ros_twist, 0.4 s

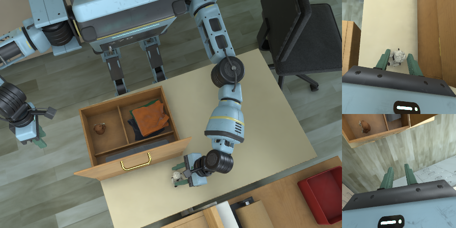R 414 -394 1081, 26 0 -96, 96 -4 26, 30. L 638 -17 860, -12 -65 -75, -98 17 0, 46. Base. Camera 786 -108 2017, -32 13 -94, 34 94 1

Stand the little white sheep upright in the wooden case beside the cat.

right_twist: {linear: {x: 0.000, y: 0.000, z: 0.000}, angular: {x: 0.00, y: 0.00, z: 0.00}}
right_gripper: {position: 0.030}
left_twist: {linear: {x: 0.001, y: -0.001, z: -0.001}, angular: {x: 0.00, y: 0.00, z: 0.00}}
left_gripper: {position: 0.042}
cmd_vel: {linear: {x: 0.000, y: 0.000}, angular: {z: 0.000}}
